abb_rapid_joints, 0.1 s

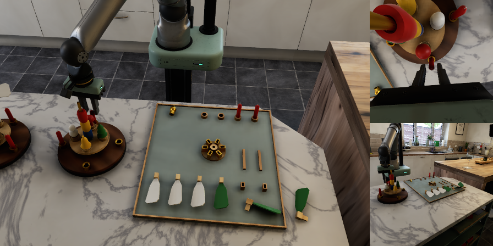R joints 4 37 -26 91 18 57 -29, 558 -213 959, -1 0 -100, -12 -99 0, 26. Torso joints 521. Base. Camera 1302 162 1699, -69 -6 -72, -9 100 0
MoveAbsJ [4.0,37.3,-26.0,90.8,18.0,56.7,-28.9], vmax, fine, tool0;
g_MoveTo 26.4;
Set_torso [521.0];
Set_base [0.0,0.0,0.0];

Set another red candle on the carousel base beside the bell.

MoveAbsJ [2.4,34.7,-26.7,90.9,16.8,59.0,-27.2], vmax, fine, tool0;
Set_base [0.0,-0.1,0.0];
